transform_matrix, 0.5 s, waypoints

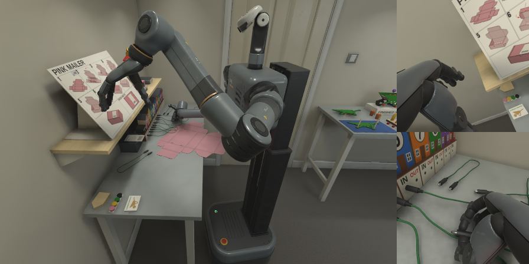R 421 -629 6, 46 -4 -89, -22 -97 -7, 1, tips 17 32 107, 25 55 109, 6 44 69, -13 40 61. L 556 240 523, 0 0 -100, -100 0 0, 96, tips 17 13 122, 29 -106 123, 6 -107 125, -18 -107 121. Base. Camera 428 817 743, -13 -85 -51, -99 15 0
right matrix: 0.860 -0.222 0.460 0.421 -0.227 -0.973 -0.044 -0.629 0.457 -0.067 -0.887 0.006; gripper: 0.001; thumb: 0.017 0.032 0.107; index: 0.025 0.055 0.109; middle: 0.006 0.044 0.069; ring: -0.013 0.040 0.061
left matrix: 0.001 -1.000 -0.002 0.556 -1.000 -0.001 0.002 0.240 -0.002 0.002 -1.000 0.523; gripper: 0.096; thumb: 0.017 0.013 0.122; index: 0.029 -0.106 0.123; middle: 0.006 -0.107 0.125; ring: -0.018 -0.107 0.121
base: 0.000 0.000 0.000

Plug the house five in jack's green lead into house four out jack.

right matrix: 0.860 -0.221 0.461 0.421 -0.226 -0.973 -0.044 -0.629 0.458 -0.066 -0.886 0.016; gripper: 0.000; thumb: 0.018 0.036 0.106; index: 0.025 0.052 0.107; ring: -0.013 0.041 0.060
left matrix: 0.001 -1.000 -0.001 0.556 -1.000 -0.001 0.001 0.240 -0.001 0.001 -1.000 0.523
